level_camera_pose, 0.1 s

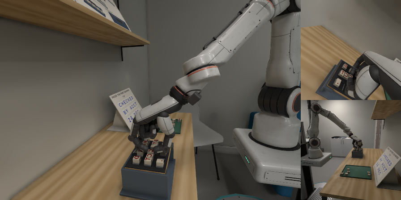R -8 275 423, -4 100 -2, -97 -4 25, 4, tips 24 48 155, 25 83 157, 9 64 89, -15 61 79, -31 59 72. Base. Camera 379, -1 24 97, 100 3 0
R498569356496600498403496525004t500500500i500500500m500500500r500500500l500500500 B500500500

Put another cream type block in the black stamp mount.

R498570356496600498403496525000t500508496i501492496m500499501r500500499l501500500
